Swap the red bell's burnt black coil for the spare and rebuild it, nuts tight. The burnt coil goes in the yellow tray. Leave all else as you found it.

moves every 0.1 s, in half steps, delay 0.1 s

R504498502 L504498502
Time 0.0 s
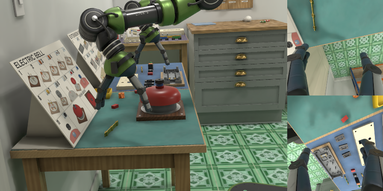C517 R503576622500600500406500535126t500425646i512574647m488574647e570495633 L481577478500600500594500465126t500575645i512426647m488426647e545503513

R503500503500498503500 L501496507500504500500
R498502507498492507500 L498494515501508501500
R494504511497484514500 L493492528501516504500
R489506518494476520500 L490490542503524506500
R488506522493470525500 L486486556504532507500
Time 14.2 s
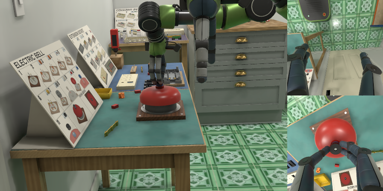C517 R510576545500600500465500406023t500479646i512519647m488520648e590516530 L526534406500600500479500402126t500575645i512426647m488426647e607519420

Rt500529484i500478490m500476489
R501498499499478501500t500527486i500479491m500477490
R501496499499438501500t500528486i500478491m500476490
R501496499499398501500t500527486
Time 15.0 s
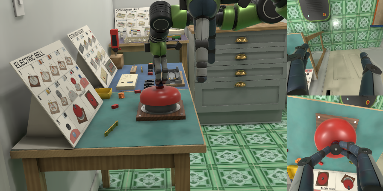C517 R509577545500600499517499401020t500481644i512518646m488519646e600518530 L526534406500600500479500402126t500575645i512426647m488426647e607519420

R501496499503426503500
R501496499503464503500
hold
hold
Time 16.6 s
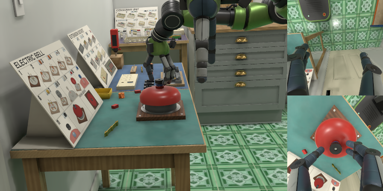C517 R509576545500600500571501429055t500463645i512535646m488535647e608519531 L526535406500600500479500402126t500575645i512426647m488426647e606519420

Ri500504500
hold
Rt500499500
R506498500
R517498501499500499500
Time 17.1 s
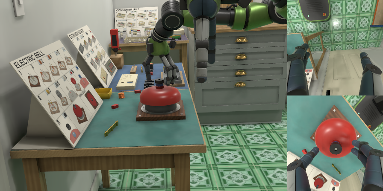C517 R509576545500600500571500429084t500449645i512550646m488550646e608519531 L526534406500600500479500402126t500575645i512426647m488426647e606519420

R533496500494500497500
R555494495492500494500
R570492487490500493500
R567494479492500491500 L503498500
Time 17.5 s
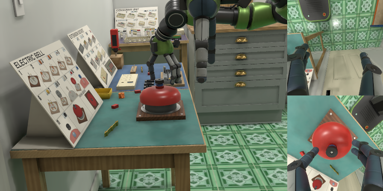C517 R513576545501600498571498429084t500449646i512550646m488550646e611519531 L526535406500600500479500402126t500575645i512426647m488426647e606519420

R548494475493500493500
R509496483
R475498490497500497500
R453500481
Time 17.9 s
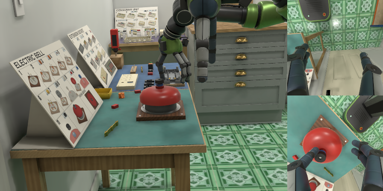C517 R521575541505600494571492430084t500449646i512550646m488550646e617519531 L527534406500600500479500402126t500575645i512426647m488426647e606519420

R451500461
R469498439
R496498430
R528498442t500505500
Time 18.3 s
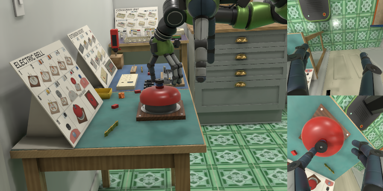C517 R514575536506600494570492429089t500444645i512550646m488550646e610519531 L526534407500600499479499402126t500575645i512426647m488426647e606519420

R551498464t500506500
R562498503t500507501
R558498536
R536500562
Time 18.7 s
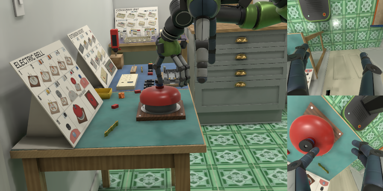C517 R519575530506600494571492430083t500450645i512550646m488550646e615519531 L526534406500600500479500402126t500575645i512426647m488426647e607519420

R507500570t500498500
R476500557t500496500
R455500534t500495499
R444498495t500493499
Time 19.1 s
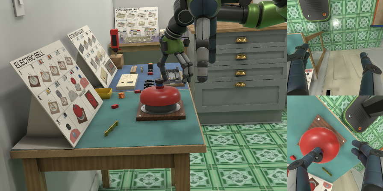C517 R522575541506600494570491430079t500454646i512550646m488550646e618519531 L526534406500600500479500402126t500575645i512426647m488426647e606519420

R445498464t500494499
R467496438t500496500
R494498429
R527498440t500503501
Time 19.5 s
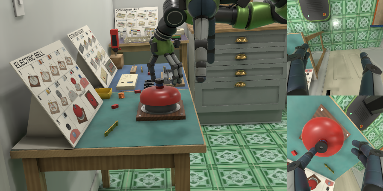C517 R514575536506600494570491429090t500443645i512550646m488550646e610519531 L526534407500600500479499402126t500575645i512426647m488426647e606519420

R548498464t500505501
R561498501t500507501
R559500535t500507501
R541502563t500504500
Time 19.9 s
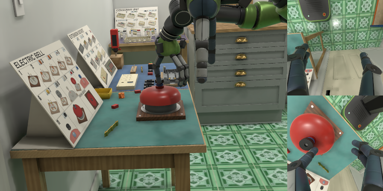C517 R518575530505600494571492430086t500447646i512550646m488550646e614519531 L526535406500600500479500402126t500575645i512426647m488426647e607519420

R513500573
R478500559t500496499
R453500535t500494499
R442500496
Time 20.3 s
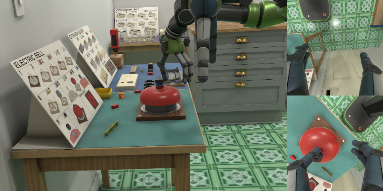C517 R522575540506600494571491430081t500452646i512550646m488550646e618519531 L527534406500600500479500402126t500575645i512426647m488426647e606519420

R445498464t500496500
R467496438t500497500
R494496429
R528496442t500503501
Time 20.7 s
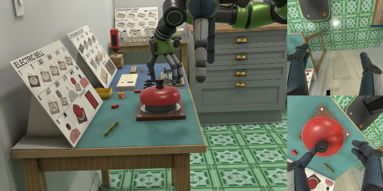C517 R514575536506600494570491429089t500444645i512550646m488550646e610519531 L526534407500600500479500402126t500575645i512426647m488426647e606519420

R550498465t500505501
R562500503t500505501
R558500536
R538502562t500502500
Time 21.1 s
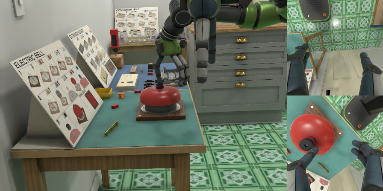C517 R519574530505600494571492430085t500448646i512550646m488550646e614519531 L526534406500600500479500402126t500575645i512426647m488426647e607519420

R514500571
R498500557t500495500
Rt500493499
hold
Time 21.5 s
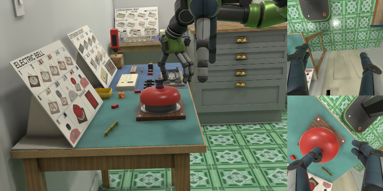C517 R523575539506600494571492430080t500452646i512550646m488550646e619519531 L527534406500600500479500402126t500575645i512426647m488426647e606519420

hold
hold
hold
Rt500501500
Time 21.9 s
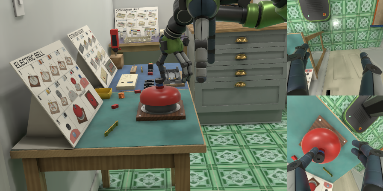C517 R523575541506600494571491430085t500448645i512550646m488550646e618519531 L526534406500600500479500402126t500575645i512426647m488426647e606519420

R499500501
R480500505
R462498503
R448498485
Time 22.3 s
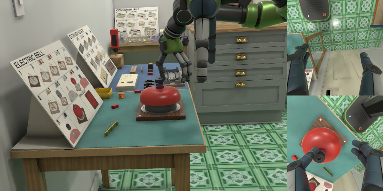C517 R521575541506600494571492430084t500448645i512550646m488550646e618519531 L526534406500600500479500402126t500575645i512426647m488426647e606519420

R451498461
R469498439t500500501
R494498429
R528498442t500505501
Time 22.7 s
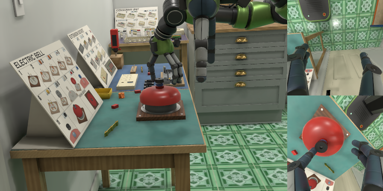C517 R514575536506600494570492429089t500444645i512550646m488550646e610519531 L526534407500600499479499402126t500575645i512426647m488426647e606519420

R551498464
R562498503t500506500
R558500536t500504500
R538500562
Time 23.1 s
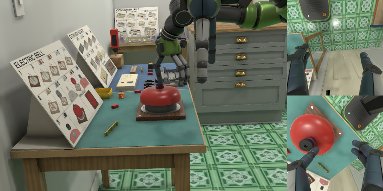C517 R520574530505600494571492430082t500451646i512550646m488550646e615519531 L526534406500600500479500402126t500575645i512426647m488426647e607519420

R511500571t500498500
R476500557t500496500
R453500535t500493500
R442500496t500493500
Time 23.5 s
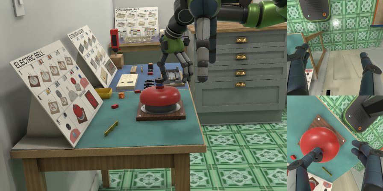C517 R522574540506600494571491430081t500452646i512550646m488550646e618519531 L527534406500600500479500402126t500575645i512426647m488426647e606519420

R448498464
R467498438t500497500
R496496430
R528498442t500503500
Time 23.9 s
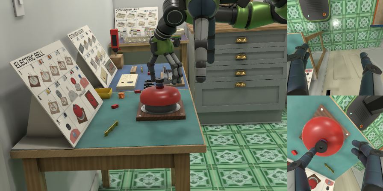C517 R514575536506600494570492429090t500443645i512550646m488550646e610519531 L526534407500600500479500402126t500575645i512426647m488426647e606519420

R551498467t500504500
R561500504t500505500
R556498538t500504500
R538500562t500502500
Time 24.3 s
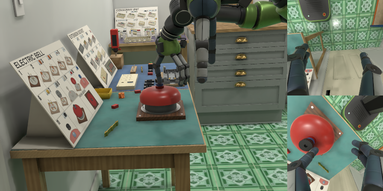C517 R520574530505600494571492430083t500450646i512550646m488550646e615519531 L526534406500600500479500402126t500575645i512426647m488426647e607519420

R511500571
R476500560t500495500
R452500536t500493500
R441498498t500492500
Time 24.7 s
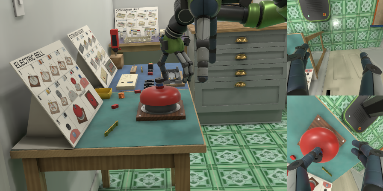C517 R522574540506600494571491430080t500453646i512550646m488550646e618519531 L527534406500600500479500402126t500575645i512426647m488426647e606519420

R445498464
R469498439
R496498430
R528498445t500503500
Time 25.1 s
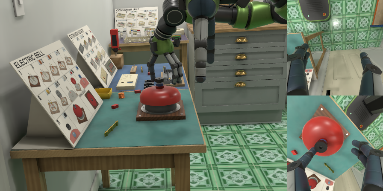C517 R514574536506600494570491430089t500444645i512550646m488550646e610519531 L526534406500600500479500402126t500575645i512426647m488426647e606519420

R549498468t500505500
R561498504t500505500
R556500538t500505500
R538500562
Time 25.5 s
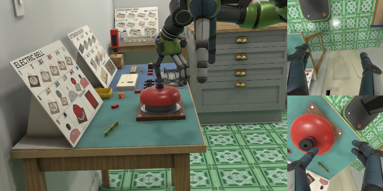C517 R520574530506600494571492430083t500450645i512550646m488550646e615519531 L526534406500600500479500402126t500575645i512426647m488426647e607519420

R510500573
R476500560t500495500
R452500536t500494500
R441498498t500493500
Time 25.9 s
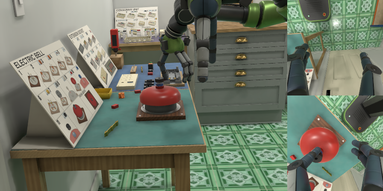C517 R522574540506600494571491430081t500452645i512550646m488550646e618519531 L527534406500600500479500402126t500575645i512426647m488426647e606519420

R446498465t500496500
R469498439
R497498432
R529498446t500502500
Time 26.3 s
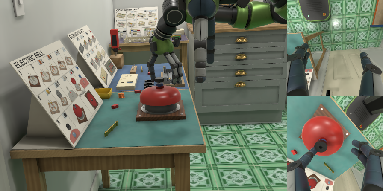C517 R514574535506600494571491430088t500445645i512550646m488550646e610519531 L526535406500600500479500402126t500575645i512426647m488426647e606519420

R551498470t500503500
R559498505t500503500
R555500539t500503500
R534500564
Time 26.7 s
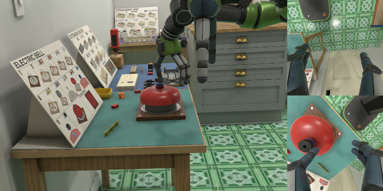C517 R519574530506600494571492430084t500449645i512550646m488550646e615519531 L526534406500600500479500402126t500575645i512426647m488426647e607519420

R510500570t500498500
R495500554t500496500
Rt500495500
hold
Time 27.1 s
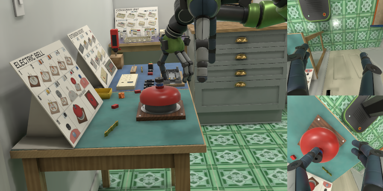C517 R523574540506600494571491430083t500450645i512550646m488550646e619519531 L526534406500600500479500402126t500575645i512426647m488426647e606519420

Rt500499500
hold
Rt500501500
R497498506t500509500i500491500m500491500
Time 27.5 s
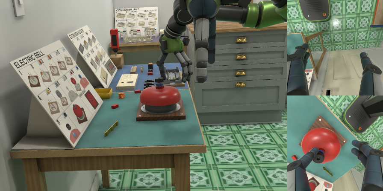C517 R523574541506600494571491430085t500448645i512550646m488550646e618519531 L526534406500600500479500402126t500575645i512426647m488426647e606519420

R487500515503502503500t500512500i500488500m500487500
R473502527505504506500t500512500i500488500
R464504538507506507500t500512500i500488500m500488500
R458504534507510507500t500504500i500498500m500499500
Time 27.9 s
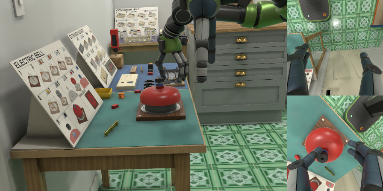C517 R520574543504600495570494429063t500459645i512539646m488539646e617519531 L526534406500600500479500402126t500575645i512426647m488426647e606519420

R453502519508514506500t500511498i500492499m500491499
R453502502507518505500t500503500i500497500m500497500
R459502491506518503500t500505500i500495500m500495500
R469500487503514503500t500506500i500495500m500495500
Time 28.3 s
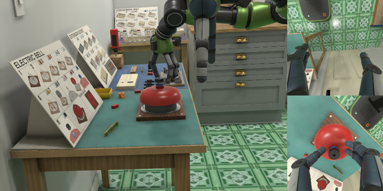C517 R512575547501600499564499423048t500468645i512533646m488532646e610519531 L526534406500600500479500402126t500575645i512426647m488426647e606519420

Rt500521494i500484497m500485497
Rt500504500i500497500m500497500
Rt500495501i500502501m500503501
Rt500488503
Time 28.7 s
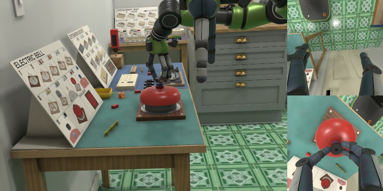C517 R509575545500600500561500420029t500478643i512524645m488524645e606519531 L526534406500600500479500402126t500575645i512426647m488426647e606519420

hold
Rt500504500i500496500m500496500
Rt500512500i500488500m500488500
Ri500488500m500488500
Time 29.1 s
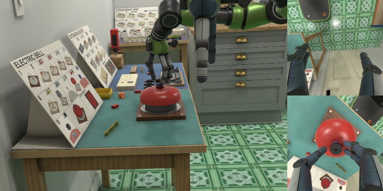C517 R509575545500600500561500420040t500471645i512528647m488528647e606519531 L526534406500600500479500402126t500575645i512426647m488426647e606519420

Rt500503500i500499500m500499500
Rt500505499i500496499m500496499
Rt500510496i500492497m500492497
Rt500516494i500486496m500486496
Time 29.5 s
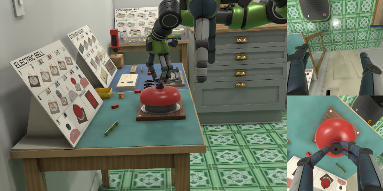C517 R509575545500600500561500420025t500479645i512521647m488521647e606519531 L526534406500600500479500402126t500575645i512426647m488426647e606519420

Ri500488496
R503498500501494501500t500514495i500488496m500487496
R503498500500470500500
R503496500500442500500
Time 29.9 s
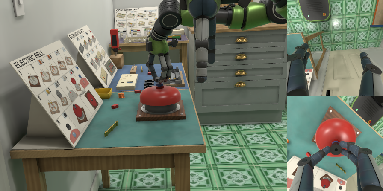C517 R509575545500600500562500421022t500481644i512519646m488520646e606519531 L526534406500600500479500402126t500575645i512426647m488426647e606519420

R503494500500420500500
R501492501501416501500t500512496i500490497m500489497
R501482501500438503500t500513495i500489496m500488496
R503476500500464503500t500514495m500487496
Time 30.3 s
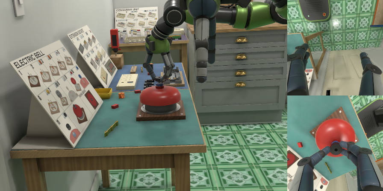C517 R509575545500600500588500452022t500480644i512519646m488520647e610519531 L526534406500600500479500402126t500575645i512426647m488426647e606519420

R503478500t500512496i500490497m500489496
R501488499500496500500t500510497i500492498m500490497
Rt500509497m500491497
hold
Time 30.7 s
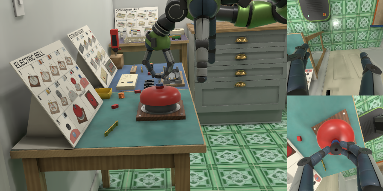C517 R509572545499600500592500462022t500480645i512519646m488520646e612519531 L526534406500600500479500402126t500575645i512426647m488426647e606519420

hold
R500484500
R494472497500502500500
R471478486500508500500
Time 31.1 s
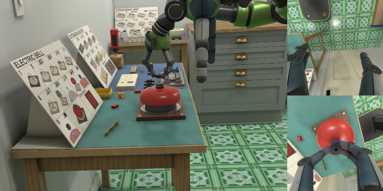C517 R509571545500600500592500462022t500480645i512519647m488520647e612519531 L526534406500600500479500402126t500575645i512426647m488426647e606519420

R444500475500514500500
R419532466500518500500
R404552461500520500500
R398566458500522500500t500510497i500491497m500490497
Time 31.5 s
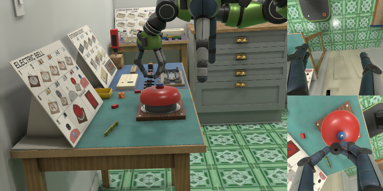C517 R502570542500600500590500456022t500480645i512519647m488520647e604519531 L526534406500600500479500402126t500575645i512426647m488426647e606519420

R399570455500524500500t500512496i500490496m500489496
R401572455500524503500t500513495i500489496m500488496
R406576457500522503500t500514495i500488496m500487496
R422586466500518503500i500489496
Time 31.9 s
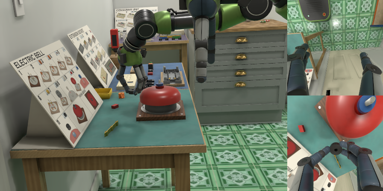C517 R483583534501600500583499444022t500480645i512519646m488520646e585515529 L526534406500600500479500402126t500575645i512426647m488426647e606519420

R440594473500514503500
R467588484
R485572492
R499552499
